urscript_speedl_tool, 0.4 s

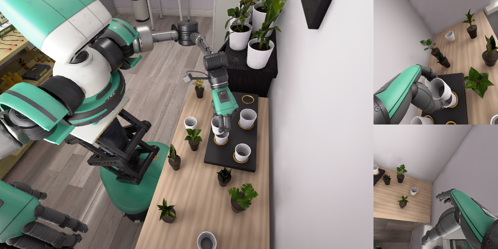R -260 360 88, 8 99 12, 85 0 -53, 96, tips 15 -12 123, 21 106 124, 4 106 125, -13 107 122, -28 104 102. L 82 570 443, 1 100 -1, -28 1 96, 48, tips 15 -15 124, 24 -78 126, 6 -77 125, -10 -41 57, -22 -41 52. Camera 723, -5 79 61, 100 7 0

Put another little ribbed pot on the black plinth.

speedl(in_tool([0.000, 0.000, 0.000, 0.00, 0.00, 0.00]), a=5) # right
rq_move(0) # right
set_thumb([0.000, 0.000, 0.000]) # right
set_index([0.000, 0.000, 0.000]) # right
set_middle([0.000, 0.000, 0.000]) # right
set_ring([0.000, 0.000, 0.000]) # right
set_little([0.000, 0.000, 0.000]) # right
speedl(in_tool([-0.113, 0.165, 0.064, 0.00, 0.00, 0.00]), a=5) # left
rq_move(168) # left
set_thumb([0.000, 0.000, 0.000]) # left
set_index([0.000, 0.000, 0.000]) # left
set_middle([0.000, 0.000, 0.000]) # left
set_ring([-0.002, -0.003, -0.002]) # left
set_little([-0.002, -0.004, -0.004]) # left
